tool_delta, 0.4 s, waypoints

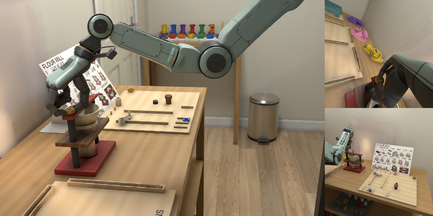R -277 393 992, 0 100 0, -86 0 -51, 10, tips 21 35 128, 24 75 131, 8 53 77, -13 50 69. Base. Camera 582, -1 36 93, 100 3 0

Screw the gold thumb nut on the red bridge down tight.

R500499499500500540490t504519491i503480489m500500499r500501498 B500500500
